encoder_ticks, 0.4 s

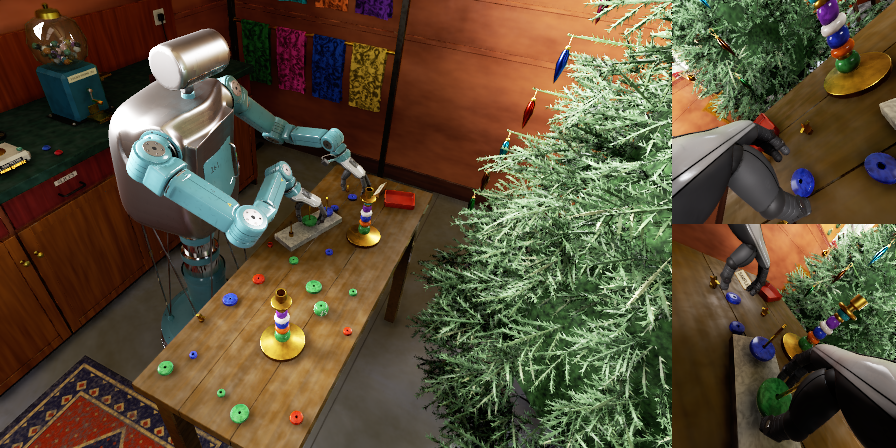R joints 67 9 -91 104 24 -88 84, 425 55 54, 0 0 -100, 98 18 0, 50, tips 15 14 124, 24 79 125, 6 78 125. L joints 31 38 -24 99 31 -71 21, 544 292 44, 0 0 -100, -100 9 0, 62, tips 15 -8 124, 24 -85 125, 6 -85 125. Torso joints 321. Base. Camera 704 -1074 1010, -12 76 -64, 98 21 6
2816,2149,1018,3235,2323,1042,3006,50,15,14,124,24,79,125,6,78,125,2397,2476,1776,3180,2402,1244,2288,62,15,-8,124,24,-85,125,6,-85,125,321,0,0,2048

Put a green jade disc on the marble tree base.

2812,2150,1015,3232,2317,1048,3007,35,16,21,124,23,77,125,6,74,124,2396,2476,1776,3180,2402,1244,2288,62,15,-8,124,24,-85,125,6,-86,125,321,0,0,2048
